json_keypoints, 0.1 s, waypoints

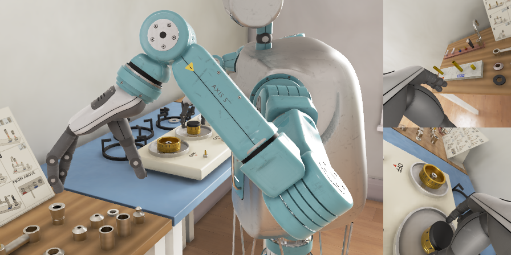R 258 -502 90, 0 0 -100, 89 46 0, 42, tips 15 8 125, 14 86 126, 6 44 67. L 389 488 341, 0 0 -100, -97 -25 0, 96, tips 15 12 123, 21 -106 124, 4 -106 125. Base. Camera 250 1107 628, 1 -95 -33, -100 0 -2
{"right": {"points": [258.3, -502.4, 210.0, 230.9, -516.5, 89.9, 286.0, -487.7, 90.0], "thumb": [15.4, 7.7, 124.7], "index": [14.3, 85.9, 125.9], "middle": [6.3, 44.0, 66.7]}, "left": {"points": [388.9, 488.1, 461.4, 332.8, 473.5, 341.4, 445.2, 502.2, 341.4], "thumb": [15.2, 12.0, 123.1], "index": [21.2, -105.7, 124.2], "middle": [4.1, -106.2, 125.3]}, "base": [0.0, 0.0, 0.000]}

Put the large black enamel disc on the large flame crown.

{"right": {"points": [257.9, -503.1, 210.3, 223.1, -520.6, 90.0, 293.3, -483.6, 90.5], "thumb": [15.4, -4.3, 124.7], "index": [15.3, 97.9, 125.9], "middle": [6.3, 43.9, 72.7]}, "left": {"points": [389.2, 487.4, 461.7, 332.7, 473.4, 341.8, 445.0, 502.3, 341.6]}, "base": [0.0, 0.1, 0.000]}
